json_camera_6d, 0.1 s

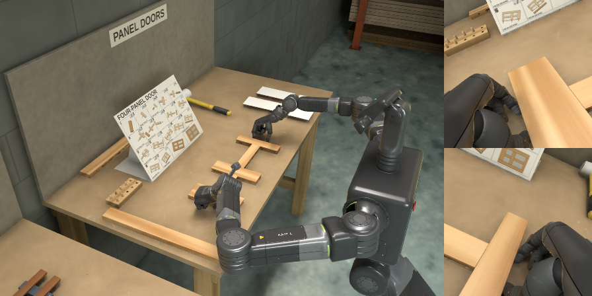R 173 -36 1970, -14 94 31, -90 -26 36, 19, tips 15 21 124, 15 67 125, 6 43 74, -10 40 66, -21 39 60. L -44 210 1607, 12 63 77, 90 26 -35, 13, tips 13 -27 124, 15 -68 125, 7 -43 71, -10 -41 64, -21 -39 58. Base. Camera 1100, 1 -82 -57
{"right": {"position": [0.173, -0.036, 1.970], "rotation": [-0.418, 0.229, -0.879, -0.897, -0.258, 0.360], "gripper": 0.019, "thumb": [0.015, 0.021, 0.124], "index": [0.015, 0.067, 0.125], "middle": [0.006, 0.043, 0.074], "ring": [-0.010, 0.040, 0.066], "little": [-0.021, 0.039, 0.060]}, "left": {"position": [-0.044, 0.210, 1.607], "rotation": [0.419, -0.734, 0.535, 0.900, 0.257, -0.352], "gripper": 0.013, "thumb": [0.013, -0.027, 0.124], "index": [0.015, -0.068, 0.125], "middle": [0.007, -0.043, 0.071], "ring": [-0.010, -0.041, 0.064], "little": [-0.021, -0.039, 0.058]}, "base": [0.000, 0.000, 0.000]}

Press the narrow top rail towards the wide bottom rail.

{"right": {"position": [0.171, -0.035, 1.970], "rotation": [-0.417, 0.225, -0.881, -0.897, -0.259, 0.359], "gripper": 0.004, "thumb": [0.016, 0.032, 0.122], "index": [0.016, 0.059, 0.123], "middle": [0.006, 0.043, 0.071], "ring": [-0.010, 0.040, 0.064], "little": [-0.021, 0.039, 0.057]}, "left": {"position": [-0.043, 0.209, 1.607], "rotation": [0.423, -0.734, 0.531, 0.897, 0.259, -0.357], "gripper": 0.015, "thumb": [0.015, -0.026, 0.124], "index": [0.015, -0.068, 0.125], "middle": [0.007, -0.043, 0.072], "ring": [-0.010, -0.041, 0.064], "little": [-0.021, -0.039, 0.058]}, "base": [0.000, 0.000, 0.000]}
